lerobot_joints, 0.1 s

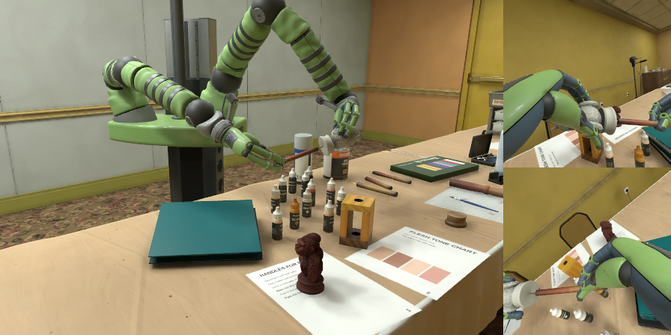R joints -34 93 31 41 -21 10 46, 582 546 167, -34 81 -48, 94 31 -14, 5, tips 15 29 147, 23 49 144, 6 49 145. L joints 20 43 -64 112 -52 -94 60, 494 683 214, 74 -17 -65, -65 -40 -64, 61, tips 16 -4 146, 23 -80 144, 6 -80 145. Torso joints 427. Camera 1540 720 424, -93 -24 -27, -25 97 0
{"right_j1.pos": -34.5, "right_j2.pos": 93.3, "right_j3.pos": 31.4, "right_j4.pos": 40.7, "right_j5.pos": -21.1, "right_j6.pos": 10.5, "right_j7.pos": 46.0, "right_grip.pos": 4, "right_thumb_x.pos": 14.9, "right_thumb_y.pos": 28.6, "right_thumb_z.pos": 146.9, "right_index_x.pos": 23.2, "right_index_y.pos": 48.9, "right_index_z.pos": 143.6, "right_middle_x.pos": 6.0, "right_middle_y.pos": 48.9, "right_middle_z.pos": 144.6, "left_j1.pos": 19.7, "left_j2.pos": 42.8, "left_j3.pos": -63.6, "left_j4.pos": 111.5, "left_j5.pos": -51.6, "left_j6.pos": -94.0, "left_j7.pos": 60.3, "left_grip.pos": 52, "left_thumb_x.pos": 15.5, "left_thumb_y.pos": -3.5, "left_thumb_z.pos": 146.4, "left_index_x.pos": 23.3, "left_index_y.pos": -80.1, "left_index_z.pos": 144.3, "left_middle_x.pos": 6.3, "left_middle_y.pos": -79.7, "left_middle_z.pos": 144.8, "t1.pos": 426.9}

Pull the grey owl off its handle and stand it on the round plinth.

{"right_j1.pos": -34.4, "right_j2.pos": 93.3, "right_j3.pos": 31.5, "right_j4.pos": 40.7, "right_j5.pos": -21.1, "right_j6.pos": 10.5, "right_j7.pos": 45.9, "right_grip.pos": 0, "right_thumb_x.pos": 17.1, "right_thumb_y.pos": 53.7, "right_thumb_z.pos": 144.0, "right_index_x.pos": 19.4, "right_index_y.pos": 34.2, "right_index_z.pos": 135.8, "right_middle_x.pos": 5.7, "right_middle_y.pos": 39.0, "right_middle_z.pos": 139.6, "left_j1.pos": 21.1, "left_j2.pos": 42.9, "left_j3.pos": -64.0, "left_j4.pos": 110.0, "left_j5.pos": -52.3, "left_j6.pos": -94.6, "left_j7.pos": 61.6, "left_grip.pos": 39, "left_thumb_x.pos": 16.5, "left_thumb_y.pos": -22.1, "left_thumb_z.pos": 148.2, "left_index_x.pos": 21.7, "left_index_y.pos": -63.5, "left_index_z.pos": 140.9, "left_middle_x.pos": 6.5, "left_middle_y.pos": -72.2, "left_middle_z.pos": 142.9, "t1.pos": 427.2}
